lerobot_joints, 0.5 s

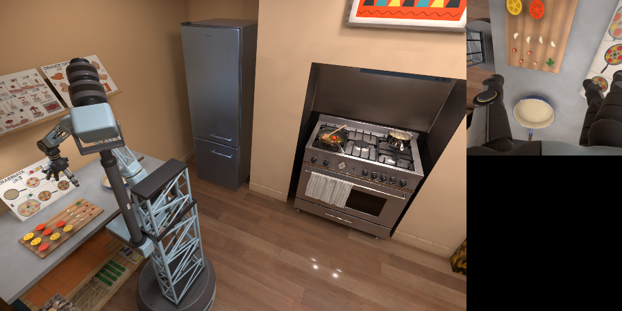R joints -8 23 5 101 1 58 3, 671 143 250, -5 4 -100, 99 16 -5, 152, tips 0 -93 176, 30 125 157, 0 90 178, -30 125 157. Torso joints 490. Base. Camera -881 619 1288, 41 -71 -57, -87 -50 0
{"j1.pos": -7.5, "j2.pos": 23.1, "j3.pos": 5.4, "j4.pos": 101.5, "j5.pos": 1.2, "j6.pos": 57.9, "j7.pos": 2.5, "grip.pos": 100, "thumb_x.pos": 0.0, "thumb_y.pos": -92.6, "thumb_z.pos": 175.9, "index_x.pos": 30.3, "index_y.pos": 124.6, "index_z.pos": 156.8, "middle_x.pos": 0.0, "middle_y.pos": 90.2, "middle_z.pos": 178.2, "ring_x.pos": -30.3, "ring_y.pos": 124.6, "ring_z.pos": 156.9, "t1.pos": 489.7, "forward.pos": 0.0, "left.pos": 0.0, "turn_left.pos": 0.0}

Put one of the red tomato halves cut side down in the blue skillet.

{"j1.pos": -16.3, "j2.pos": 23.7, "j3.pos": 3.5, "j4.pos": 100.4, "j5.pos": 1.2, "j6.pos": 57.7, "j7.pos": 11.4, "grip.pos": 100, "thumb_x.pos": 0.0, "thumb_y.pos": -92.3, "thumb_z.pos": 176.1, "index_x.pos": 30.3, "index_y.pos": 124.5, "index_z.pos": 156.9, "middle_x.pos": 0.0, "middle_y.pos": 90.1, "middle_z.pos": 178.2, "ring_x.pos": -30.3, "ring_y.pos": 124.5, "ring_z.pos": 156.9, "t1.pos": 488.7, "forward.pos": 0.0, "left.pos": 0.0, "turn_left.pos": 0.0}
